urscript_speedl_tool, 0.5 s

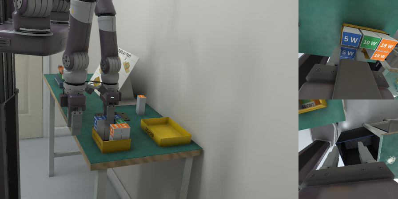R -204 421 933, 0 100 1, 42 1 -91, 56. L -119 478 1172, 2 100 0, 42 -1 -91, 41. Base. Camera 1367, 3 31 95, 99 -10 0

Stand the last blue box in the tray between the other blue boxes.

speedl(in_tool([0.001, -0.001, 0.000, 0.00, 0.00, 0.00]), a=5) # right
rq_move(102) # right
speedl(in_tool([0.000, 0.000, 0.003, 0.00, 0.00, 0.00]), a=5) # left
rq_move(150) # left
set_base([0.000, 0.000, 0.000])
